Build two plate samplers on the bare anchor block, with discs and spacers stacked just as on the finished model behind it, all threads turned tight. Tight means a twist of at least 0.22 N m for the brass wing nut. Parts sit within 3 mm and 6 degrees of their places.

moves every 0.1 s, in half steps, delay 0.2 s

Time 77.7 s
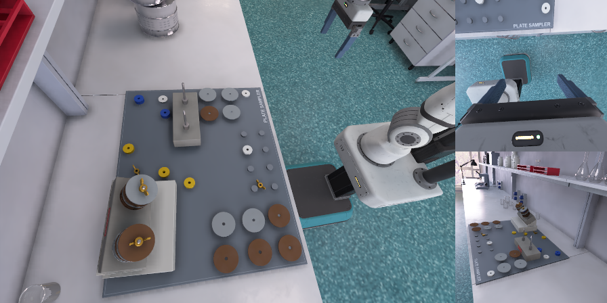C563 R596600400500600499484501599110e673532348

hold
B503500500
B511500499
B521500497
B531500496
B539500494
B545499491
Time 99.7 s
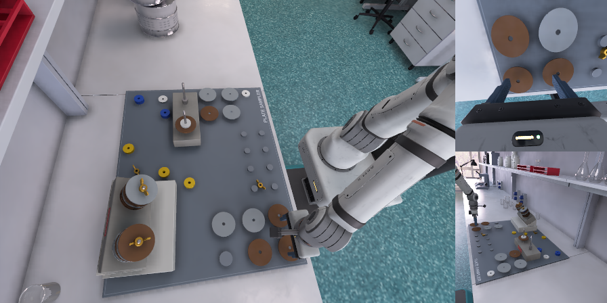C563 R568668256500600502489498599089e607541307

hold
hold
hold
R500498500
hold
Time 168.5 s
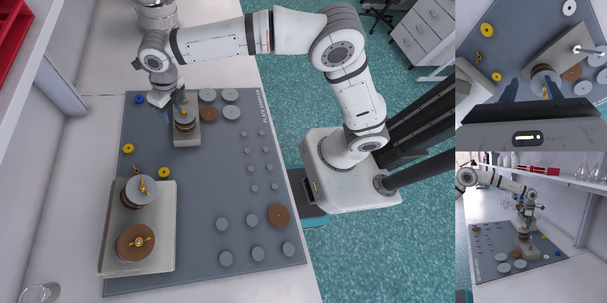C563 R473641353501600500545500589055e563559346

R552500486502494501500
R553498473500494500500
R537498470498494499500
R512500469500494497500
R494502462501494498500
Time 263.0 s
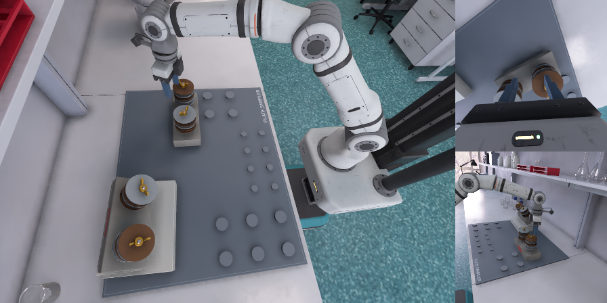C563 R470640381500600500526500596055e559565358

R544498502502494501500
R557498489500494500500
R552498480500494500500
R529500483500494500500
R503506500
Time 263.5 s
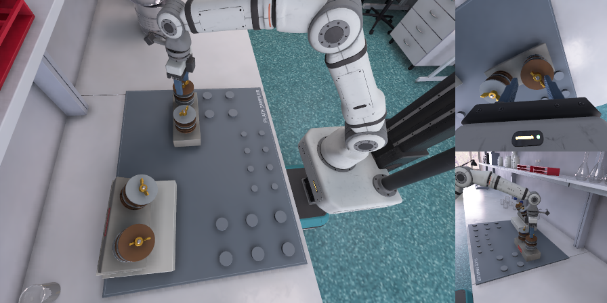C563 R481640380499600500521500598056e567557357

R485510519
R478514531
R481510531
R489506520
hold
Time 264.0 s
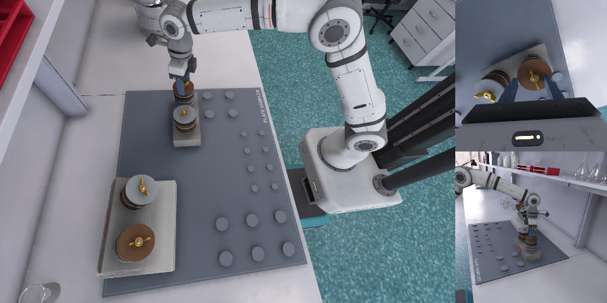C563 R478643385500600500520500598055e565560359

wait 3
R500500500500500500460
R500500500500500500460
R500500500500500500460
R500500500500500500460
R500500500500500500463
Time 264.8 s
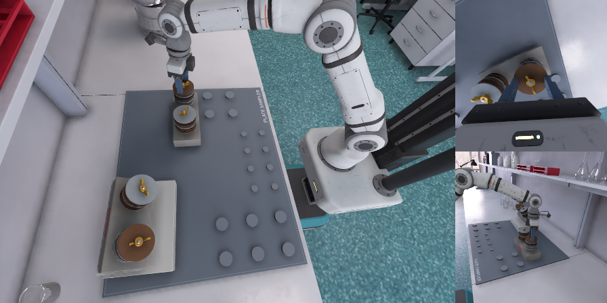C563 R477643386500600500520500598045e564561360

hold
hold
hold
hold
hold
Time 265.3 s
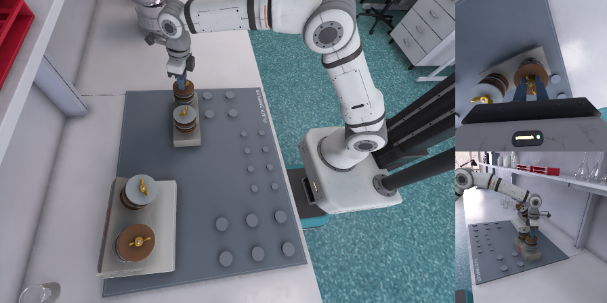C563 R477643386500600500520500598016e564561360

R500498500500506500500
R500498500500542500500
R500498500500582500500
R500498500500604500500
R500498500500608500500
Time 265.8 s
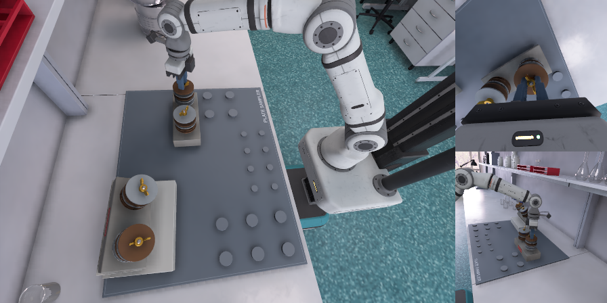C563 R477643386500600500555500583016e564561360

R500498500500608500500
R501498498502608501500
R501498498502608501500
R500498500499608502500
R498498499499608502500
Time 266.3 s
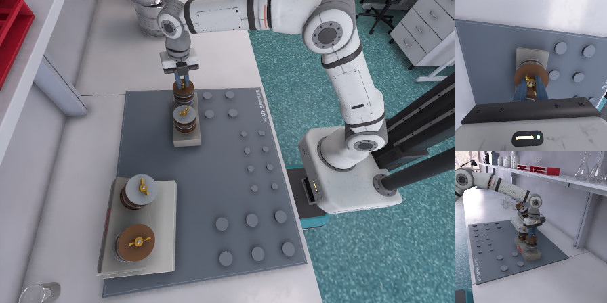C563 R477643386501600501600499503016e564561360

R498498499499606502500
R498498499502594501500
R498498499500582503500
R498498499500576503500
R500498500499572502500
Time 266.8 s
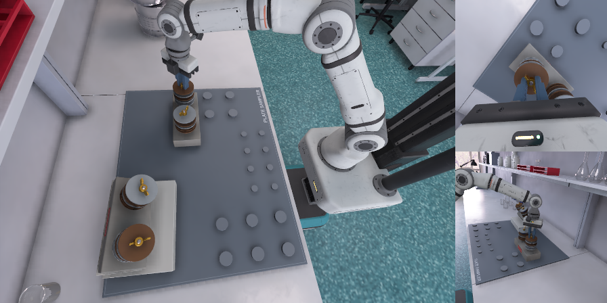C563 R477643386501600500574500433016e564561360

R500498500500546500500
R500498500500520500500
hold
hold
R500498500500504500523
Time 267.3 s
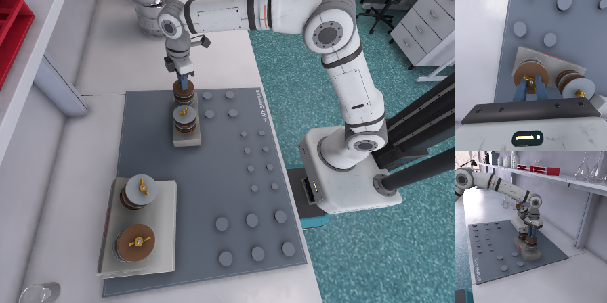C563 R477643386500600500549500413017e564561360

hold
hold
hold
hold
hold
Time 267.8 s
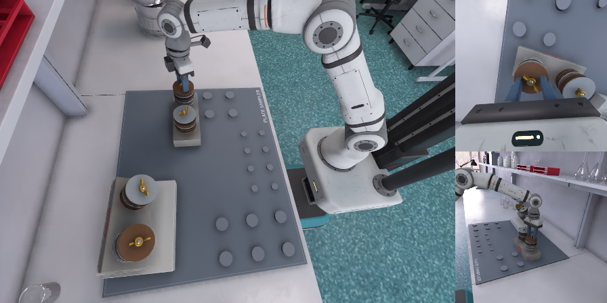C563 R477643386500600500548500412040e564561360

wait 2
R502484501
R504464498
R514438496
R525424492
R537414489
R550416486
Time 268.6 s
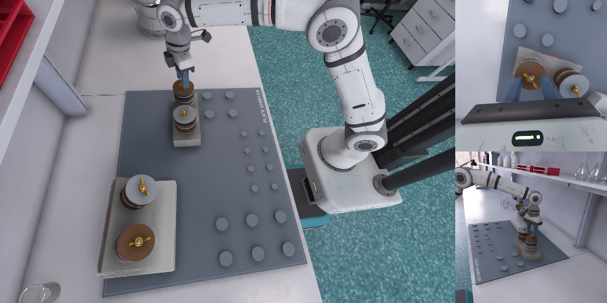C563 R479634385500600500548500412040e568557359

R563428482
R577446477
R588472473
R592492471
R590506474
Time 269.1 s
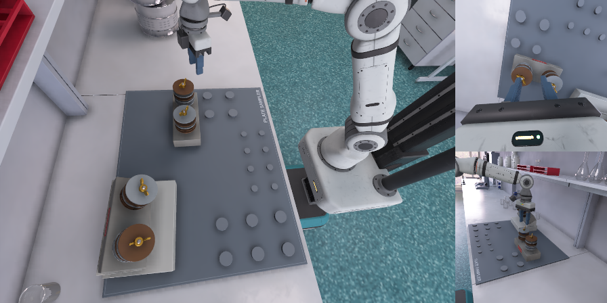C563 R494616381500600500548500412040e585544354

R580510477
R561508482
R541504487
R521502493
hold
